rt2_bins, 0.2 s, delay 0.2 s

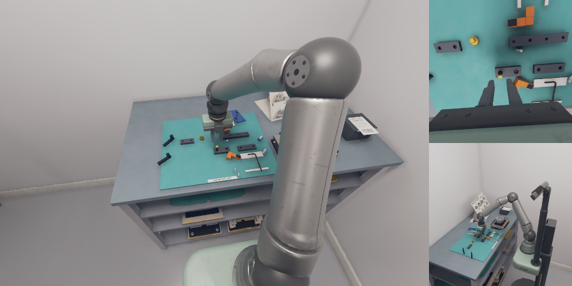R 520 49 97, -1 0 -100, 1 -100 0, 24. Base. Head -9 49. Camera 10 139 660, 65 -10 -75, -15 -99 0

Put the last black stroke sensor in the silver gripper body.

0 128 128 128 128 128 128 197 128 128 128 128 128
